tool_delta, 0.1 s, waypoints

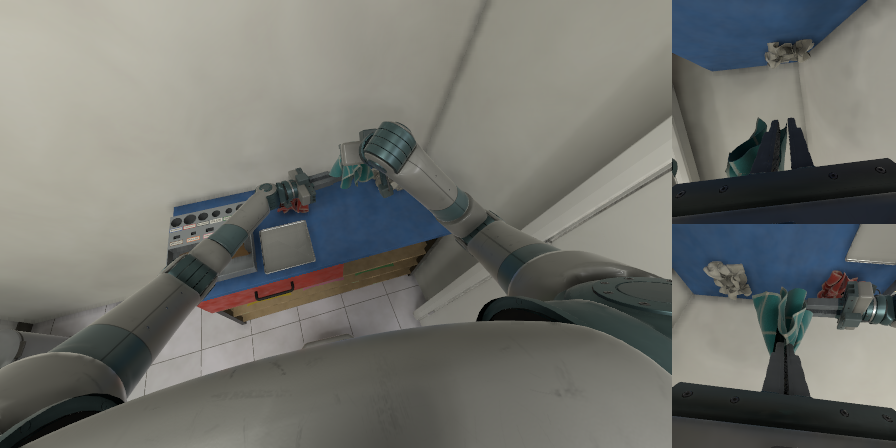R 53 461 515, -16 69 71, -98 -2 -20, 2. L 10 630 594, 88 11 46, -46 0 89, 14. Base. Head -12 58. Camera 1611, 0 85 53, 100 0 0

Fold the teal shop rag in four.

R500501500500500500502 L500499500501500501486 B500500500 E499499
